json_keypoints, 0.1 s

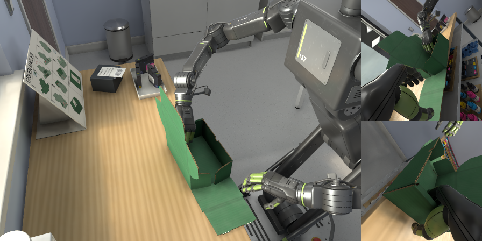R 494 -108 821, 34 -2 -94, -5 100 -4, 41, tips 15 18 124, 21 73 125, 4 75 125, -12 76 121, -28 77 109. L 360 232 876, 42 -25 -87, -44 78 -44, 64, tips 15 -8 124, 21 -86 125, 4 -86 125, -12 -87 121, -28 -89 109. Base. Camera 723 672 1641, -21 -72 -66, -96 29 -1
{"right": {"points": [452.4, -106.2, 933.5, 495.2, -138.6, 821.9, 492.0, -78.1, 819.6], "thumb": [14.8, 18.4, 124.3], "index": [20.7, 73.3, 125.3], "middle": [3.6, 74.7, 124.8], "ring": [-12.4, 75.6, 121.3], "little": [-28.1, 76.9, 109.3]}, "left": {"points": [309.8, 261.9, 980.2, 341.8, 264.3, 857.2, 378.7, 198.8, 894.0], "thumb": [14.6, -7.5, 124.4], "index": [20.7, -86.5, 125.2], "middle": [4.0, -86.1, 125.2], "ring": [-12.3, -86.9, 121.3], "little": [-27.6, -89.1, 109.3]}, "base": [0.0, 0.0, 0.000]}

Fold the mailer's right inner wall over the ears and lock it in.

{"right": {"points": [452.5, -104.8, 926.6, 495.4, -141.6, 815.7, 492.0, -75.6, 812.3], "thumb": [14.6, 19.2, 124.0], "index": [21.7, 84.3, 126.3], "middle": [3.7, 73.9, 124.7], "ring": [-12.4, 75.0, 121.2], "little": [-28.0, 77.1, 109.3]}, "left": {"points": [288.6, 288.7, 944.2, 316.7, 274.7, 820.9, 364.9, 222.9, 866.6], "thumb": [14.6, -7.6, 124.4], "index": [21.4, -86.8, 125.4], "middle": [4.1, -85.5, 125.3], "little": [-27.6, -89.1, 109.4]}, "base": [-0.1, 0.0, 0.000]}
